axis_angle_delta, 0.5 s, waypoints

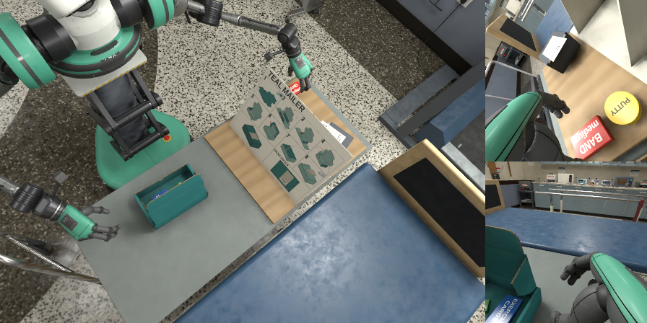R 513 -284 174, 16 57 -81, 99 -8 13, 49, tips 15 15 124, 24 79 126, 7 79 126, -10 40 66, -21 40 59. L 457 598 89, 1 24 -97, -100 6 1, 72, tips 15 -3 125, 24 -90 126, 6 -90 125, -10 -40 66, -21 -40 59. Base. Camera 837 -186 1141, -21 32 -92, 64 76 12

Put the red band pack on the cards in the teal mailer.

right position: 0.0 0.0 0.0; gripper: 4.9; thumb: 0.0 0.0 0.0; index: 0.0 0.0 -0.1; ring: 0.0 0.0 0.0; little: -0.1 0.0 0.0
left position: -0.4 0.2 -6.0; rotation: -0.58 -0.05 -0.82 0.1; thumb: 0.0 0.0 0.0; index: 0.0 0.0 0.0; middle: 0.0 0.0 0.0; ring: 0.0 0.0 0.0; little: 0.0 0.0 0.0
base: 0.0 0.0 0.0
